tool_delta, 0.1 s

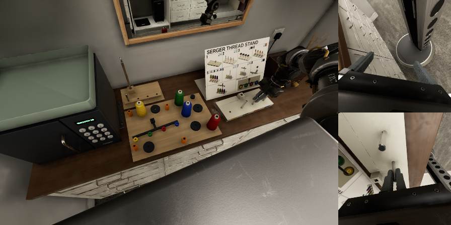R 508 650 511, -32 94 -11, 35 1 -94, 9. L -214 712 -77, 65 75 17, -39 51 -77, 110. Base. Head -22 57. Camera 1621, 0 84 54, 100 0 0

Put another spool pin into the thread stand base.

R500500501500500500511 L500500500 B500500500 E501500
